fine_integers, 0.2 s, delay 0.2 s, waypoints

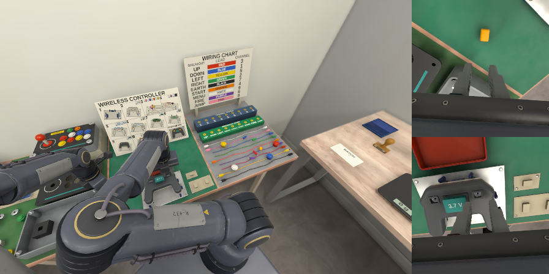R 411 -113 901, 0 0 -100, -30 -95 0, 27. L 519 132 877, 0 0 -100, -96 -30 0, 26. Base. Camera 36 -45 1527, 53 -40 -75, -60 -80 0
41112,-11348,90059,31047,-4793,1,2653,51925,13220,87656,-25259,18634,45,2562,0,0,0

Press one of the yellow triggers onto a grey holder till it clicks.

38641,-21367,89847,30713,-6735,-20,2668,52647,9012,84192,-25133,18779,7,2563,65,-37,0
